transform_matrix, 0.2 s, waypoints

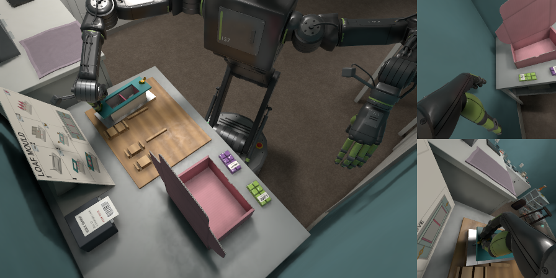R 472 -402 109, 0 -1 -100, -68 -73 1, 3, tips 12 40 123, 24 54 125, 7 60 126, -10 41 59, -22 41 54. L 345 441 290, 0 0 -100, -100 0 0, 96, tips 15 12 123, 21 -106 124, 4 -106 125, -13 -107 122, -28 -104 102. Base. Camera 877 255 942, -48 -22 -85, -45 89 3
right matrix: 0.729 -0.685 0.001 0.472 -0.685 -0.729 -0.009 -0.402 0.007 0.006 -1.000 0.109; gripper: 0.003; thumb: 0.012 0.040 0.123; index: 0.024 0.054 0.125; middle: 0.007 0.060 0.126; ring: -0.010 0.041 0.059; little: -0.022 0.041 0.054
left matrix: 0.001 -1.000 -0.001 0.345 -1.000 -0.001 -0.001 0.441 0.001 0.001 -1.000 0.290; gripper: 0.096; thumb: 0.015 0.012 0.123; index: 0.021 -0.106 0.124; middle: 0.004 -0.106 0.125; ring: -0.013 -0.107 0.122; little: -0.028 -0.104 0.102
base: 0.000 0.000 0.000

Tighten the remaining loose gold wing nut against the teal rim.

right matrix: 0.585 -0.811 -0.002 0.471 -0.811 -0.585 -0.010 -0.401 0.007 0.007 -1.000 0.107; gripper: 0.005; thumb: 0.015 0.036 0.124; index: 0.024 0.055 0.125; middle: 0.006 0.058 0.125; ring: -0.010 0.041 0.062; little: -0.021 0.040 0.056
left matrix: 0.000 -1.000 -0.003 0.345 -1.000 0.000 -0.002 0.441 0.002 0.003 -1.000 0.289
